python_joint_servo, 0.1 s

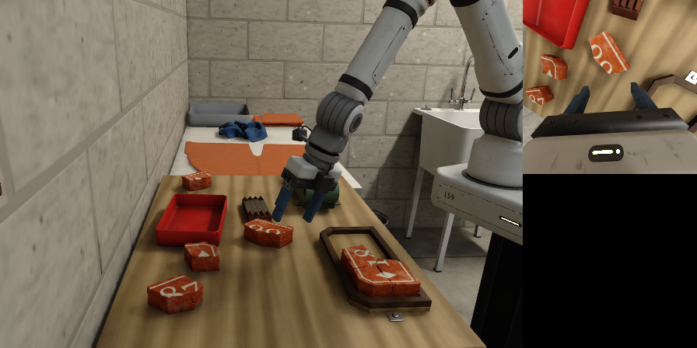R joints 4 33 115 -32 17 109, 600 -70 85, 28 -17 -94, -96 -14 -26, 76. Torso joints 557. Base. Camera 1018 586 436, -44 -84 -32, -89 45 3
arm.servo_j([0.065, 0.581, 2.005, -0.554, 0.300, 1.901])
arm.gripper.move(0.076)
torso.move(0.557)
base.move(0.000, 0.000, 0.000)

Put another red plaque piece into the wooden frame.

arm.servo_j([0.115, 0.656, 1.876, -0.639, 0.431, 1.769])
